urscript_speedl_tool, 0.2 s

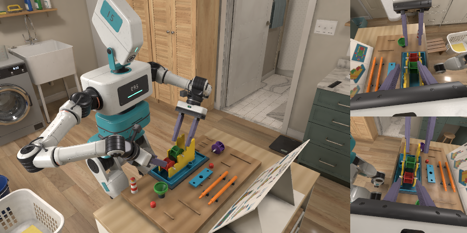R -88 694 820, 49 71 52, 72 0 -69, 48. L 6 653 898, -33 81 -48, -81 1 59, 58. Camera 832, -2 51 86, 100 3 0

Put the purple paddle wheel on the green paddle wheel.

speedl(in_tool([0.000, 0.000, 0.000, 0.00, 0.00, 0.00]), a=5) # right
rq_move(159) # right
speedl(in_tool([-0.007, -0.079, -0.044, 0.46, 0.05, -0.58]), a=5) # left
rq_move(139) # left
